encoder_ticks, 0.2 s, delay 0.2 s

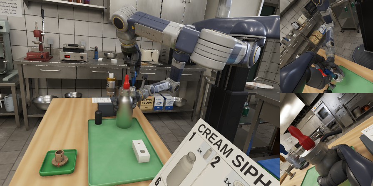R joints 87 19 -120 99 32 -7 67, 482 22 957, 28 94 -18, 96 -28 2, 62, tips 16 11 124, 21 93 126, 5 83 124, -13 89 121, -27 96 107. L joints 26 93 -77 72 124 -93 -71, 462 51 1114, 0 0 -100, 52 85 0, 10, tips 15 -35 124, 24 -61 125, 6 -60 124, -10 -43 56, -22 -42 51. Torso joints 623. Base. Camera 664 758 1266, -30 -90 -30, -95 29 9
3037,2266,682,3175,2418,1969,2807,62,16,11,124,21,93,126,5,83,124,-13,89,121,-27,96,107,2349,3104,1173,2862,3461,995,1240,10,15,-35,124,24,-61,125,6,-60,124,-10,-43,56,-22,-42,51,623,0,0,2048

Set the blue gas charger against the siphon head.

3034,2267,684,3174,2425,1965,2813,47,14,36,122,20,84,127,5,82,125,-13,88,121,-26,87,110,2363,3071,1178,2844,3480,997,1204,0,17,-50,119,22,-50,122,6,-53,122,-10,-43,55,-22,-42,51,622,0,0,2048
